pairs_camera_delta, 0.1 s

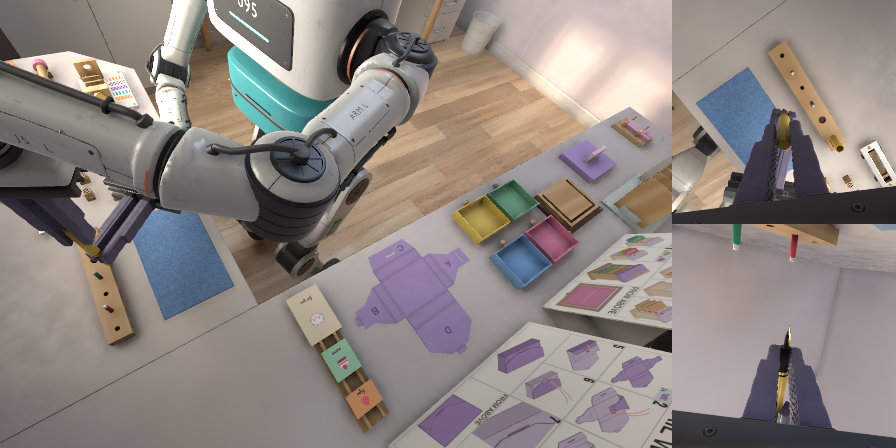R -375 47 514, -19 79 -58, 97 25 2, 11. L -366 15 450, -15 51 85, -98 5 -20, 14. Base. Camera 661, 16 -52 -84

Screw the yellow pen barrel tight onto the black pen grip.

R: position x=+0 y=+0 z=+0 rotation rx=-0.1 ry=+0.2 rz=+0.0 grip=-10 | L: position x=+1 y=+1 z=+0 rotation rx=-4.7 ry=+15.1 rz=+24.6 grip=-4 | base forward=+0 left=+0 turn_left=+0.0
